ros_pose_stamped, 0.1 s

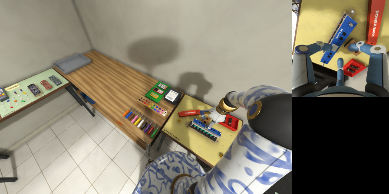R 466 33 900, -2 1 -100, 100 4 -2, 44, tips 0 -30 134, 26 15 134, -25 15 134. Base. Camera 1 196 1505, 51 38 -77, 59 -81 0
pose: {position: {x: 0.4661, y: 0.0329, z: 0.8999}, orientation: {x: -0.691, y: -0.722, z: 0.002, w: 0.012}}
gripper: {position: 0.0436}
thumb: {thumb_x: 0.0000, thumb_y: -0.0304, thumb_z: 0.1338}
index: {index_x: 0.0258, index_y: 0.0150, index_z: 0.1339}
middle: {middle_x: -0.0250, middle_y: 0.0148, middle_z: 0.1336}
base: {forward: 0.0000, left: 0.0000, turn_left: 0.000}

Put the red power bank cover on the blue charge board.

pose: {position: {x: 0.4931, y: 0.0689, z: 0.9027}, orientation: {x: -0.636, y: -0.772, z: 0.003, w: 0.007}}
gripper: {position: 0.0660}
thumb: {thumb_x: 0.0000, thumb_y: -0.0404, thumb_z: 0.1428}
index: {index_x: 0.0365, index_y: 0.0208, index_z: 0.1434}
middle: {middle_x: -0.0355, middle_y: 0.0212, middle_z: 0.1434}
base: {forward: -0.0001, left: 0.0000, turn_left: 0.000}
